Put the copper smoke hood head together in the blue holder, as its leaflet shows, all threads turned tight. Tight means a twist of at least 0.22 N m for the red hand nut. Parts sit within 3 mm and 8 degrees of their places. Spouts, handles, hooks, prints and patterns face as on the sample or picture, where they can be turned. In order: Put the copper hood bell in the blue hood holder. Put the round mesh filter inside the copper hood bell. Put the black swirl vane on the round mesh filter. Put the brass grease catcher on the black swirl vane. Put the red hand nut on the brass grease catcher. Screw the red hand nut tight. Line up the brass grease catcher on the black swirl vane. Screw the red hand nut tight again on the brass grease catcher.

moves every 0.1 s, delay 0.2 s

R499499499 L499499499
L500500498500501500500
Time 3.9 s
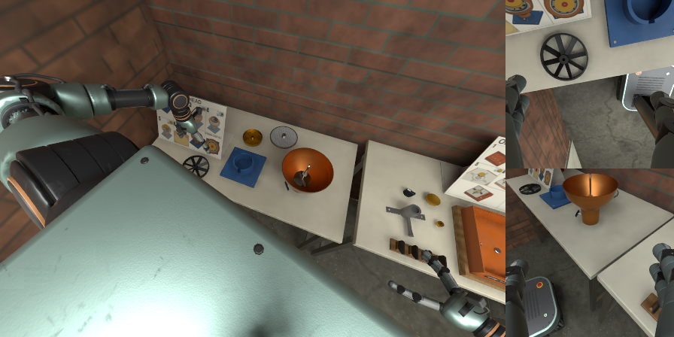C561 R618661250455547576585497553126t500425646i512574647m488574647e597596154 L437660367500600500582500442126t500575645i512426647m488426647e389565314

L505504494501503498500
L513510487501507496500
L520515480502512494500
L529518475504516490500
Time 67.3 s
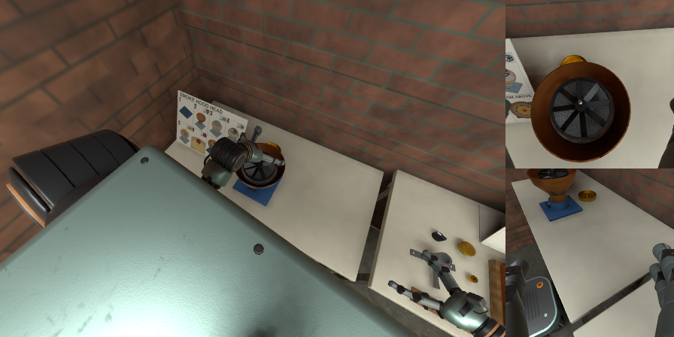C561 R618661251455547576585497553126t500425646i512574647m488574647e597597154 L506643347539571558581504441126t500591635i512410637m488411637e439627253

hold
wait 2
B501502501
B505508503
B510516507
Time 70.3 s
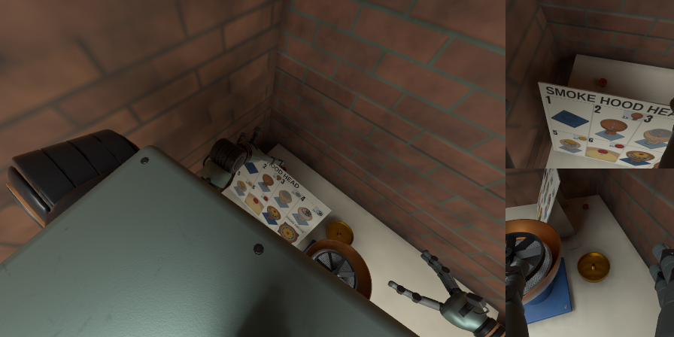C561 R617661251455547576585497553126t500425646i512574647m488574647e596596154 L506643346539571559581504441126t500591635i512410637m488411637e438627252

R501521531495497490500
R502526536493497488500
R502529538492497487500
R498532538490497487500
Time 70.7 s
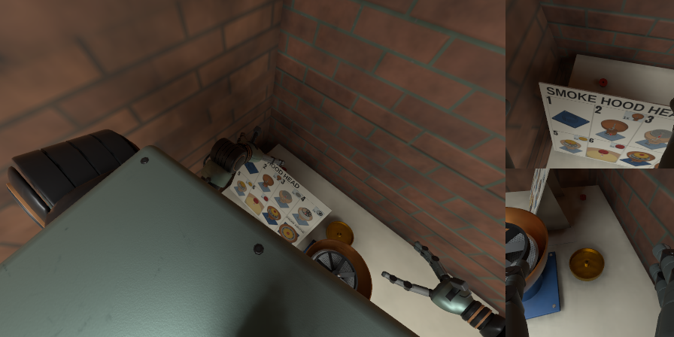C561 R618667259457554572582491556126t500425646i512574647m488574647e593607162 L506643346539571558581504441126t500591635i512410637m488411637e438627252

R494535536488497487500
R488538532486497488500
R484539526484497489500
R480540520483497490500
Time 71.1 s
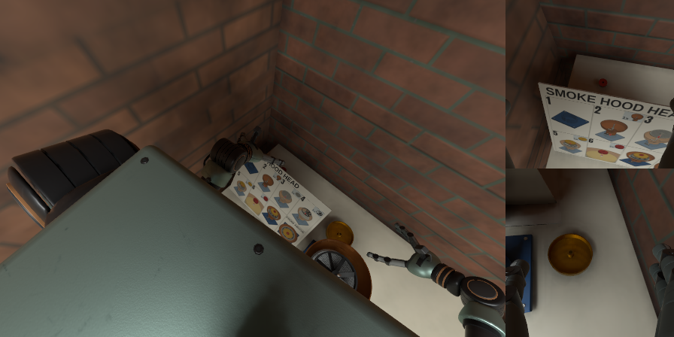C561 R618682275465570562577484562126t500425646i512574647m488574647e585620183 L506643346539571558581504441126t500591635i512410637m488411637e438627252

R476540515483497492500
R474538511484497494500
R476534508485497495500
R481527505487498496500
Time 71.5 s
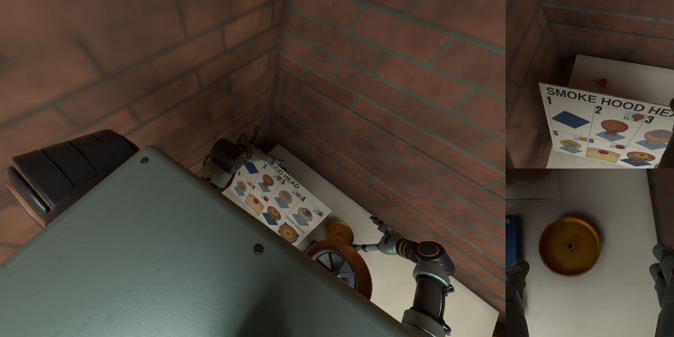C561 R609700284474587541572489568126t500425646i512574647m488574647e575626202 L506643346539571558581504441126t500591635i512410637m488411637e439627251

R486518503491498498500
R492509501495499499500
R497504500
R500501499499500499500
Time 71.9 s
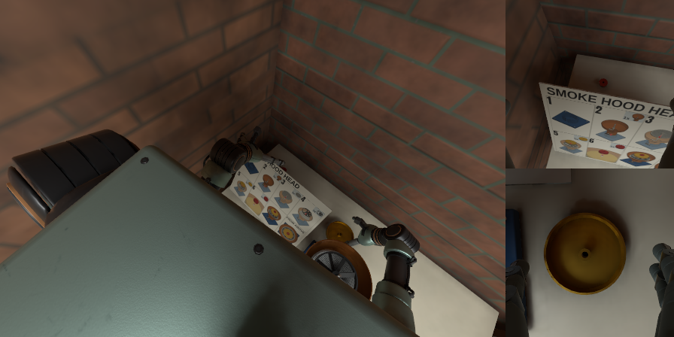C561 R601713287477594524569499572126t500425646i512574647m488574647e569627215 L506643346539571558581503441126t500591635i512410637m488411637e439627251

hold
R499498500500500500500
hold
R499500499
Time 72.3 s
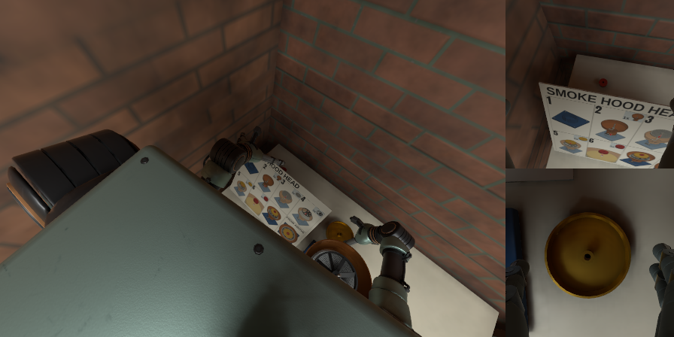C561 R600714287478595521569500572126t500425646i512574647m488574647e569626217 L506643346539571558581504441126t500591635i512410637m488411637e438627251

R498505499
R497511499
R497518499
R498522499
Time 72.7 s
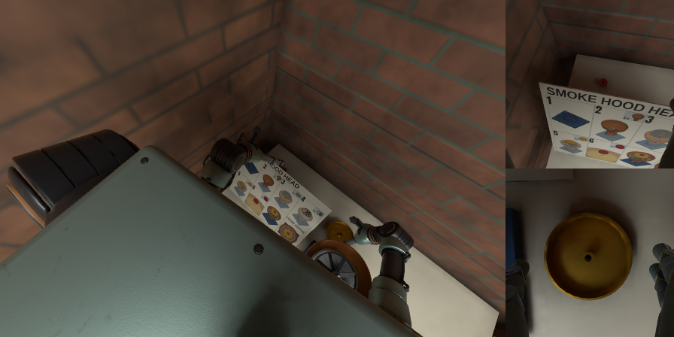C561 R600716287478595521569500572126t500425646i512574647m488574647e569626217 L506643346539571558581503441126t500591635i512410637m488411637e438627251

R499518499
R499511499
R500504499
hold
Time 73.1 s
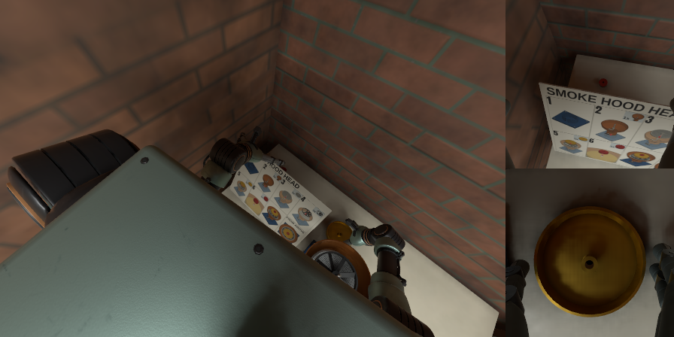C561 R599724287477595521569500572126t500425646i512574647m488574647e571624222 L506643346539571558581503441126t500591635i512410637m488411637e438627251

hold
hold
hold
hold
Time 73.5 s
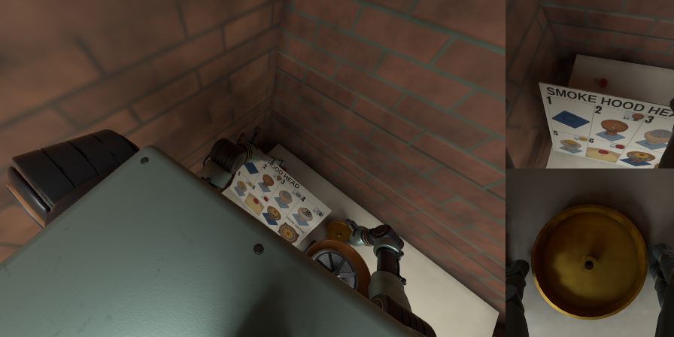C561 R599725287478595521569500572126t500425646i512574647m488574647e572624223 L506643346539571558581503441126t500591635i512410637m488411637e438627251

hold
hold
R499498499
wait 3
R499500500t500508500i500492500m500492500
